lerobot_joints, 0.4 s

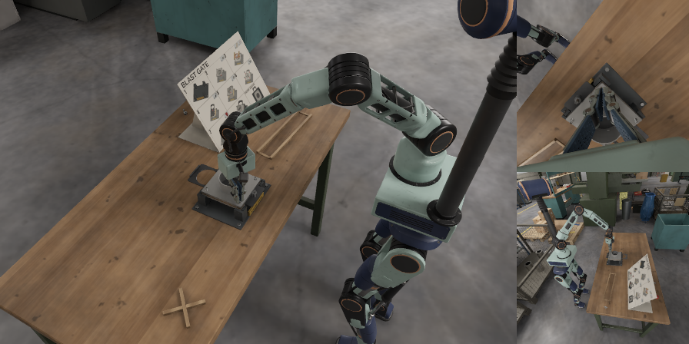R joints -52 46 -33 96 -147 -48 -145, 494 252 100, 1 1 -100, 51 86 1, 2. Torso joints 437. Base. Camera 6 1011 1140, 33 -61 -72, -88 -47 -1
{"j1.pos": -52.0, "j2.pos": 45.8, "j3.pos": -33.3, "j4.pos": 96.1, "j5.pos": -147.1, "j6.pos": -47.6, "j7.pos": -145.4, "grip.pos": 2, "t1.pos": 437.5, "forward.pos": 0.0, "left.pos": 0.0, "turn_left.pos": 0.0}

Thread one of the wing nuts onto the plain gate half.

{"j1.pos": -56.2, "j2.pos": 48.3, "j3.pos": -39.5, "j4.pos": 96.4, "j5.pos": -140.8, "j6.pos": -49.2, "j7.pos": -120.9, "grip.pos": 0, "t1.pos": 436.2, "forward.pos": 0.0, "left.pos": 0.2, "turn_left.pos": 0.0}
